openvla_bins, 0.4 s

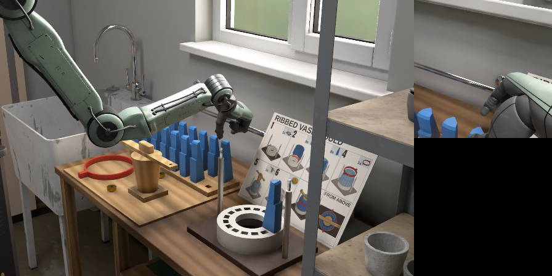R 68 -20 1785, -22 72 66, 79 -26 55, 22, tips 19 28 149, 20 85 150, 8 53 89, -13 48 79. Camera 814, 0 -94 -35

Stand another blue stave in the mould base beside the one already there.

128 134 131 128 128 128 48 128 128 128 128 128 128 128 128 128 128 128 128
